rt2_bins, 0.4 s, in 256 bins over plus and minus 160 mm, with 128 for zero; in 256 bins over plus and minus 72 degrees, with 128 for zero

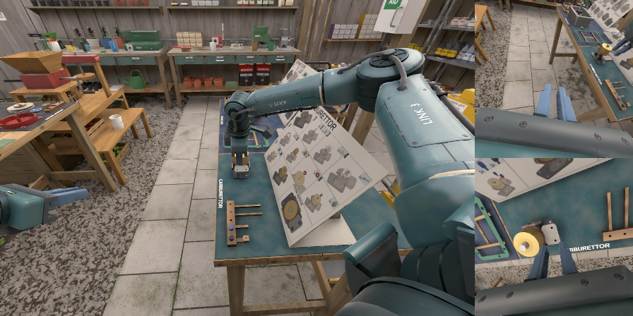R 556 -301 113, 18 -12 -98, -86 47 -22, 21. L 531 127 192, 58 -58 -57, -71 -71 0, 12. Base. Camera 105 -42 513, 69 -39 -61, -49 -87 0

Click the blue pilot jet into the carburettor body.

0 79 162 111 99 125 182 207 128 128 128 128 128 128 227 128 128 128
